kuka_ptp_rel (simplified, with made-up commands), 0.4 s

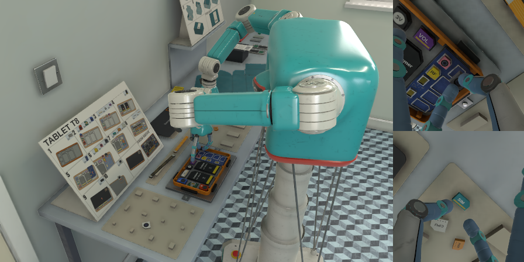R joints 50 73 -79 119 67 -65 -101, 342 -334 41, 0 0 -100, -95 30 0, 22, tips 0 -18 123, 92 0 112, 0 18 123, -96 0 108. L joints 83 5 -96 83 -98 67 79, 338 -66 45, -1 -1 -100, 96 -28 -1, 5, tips 0 9 123, 78 0 121, 0 -9 123, -76 0 121. Torso joints 512. Base. Camera 195 958 837, 13 -81 -57, -99 -15 -1

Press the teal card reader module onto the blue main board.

R: PTP_REL {A1 -1.43, A2 -0.88, A3 -0.78, A4 -1.44, A5 -1.64, A6 1.44, A7 -0.69}
R: GRIP(29.1)
R: SET_thumb({thumb_x 0.0, thumb_y -3.5, thumb_z -0.1})
R: SET_middle({middle_x 0.0, middle_y 4.6, middle_z -0.2})
L: PTP_REL {A1 -0.88, A2 -0.39, A3 -0.71, A4 -0.56, A5 -0.67, A6 -0.60, A7 0.49}
L: GRIP(0.0)
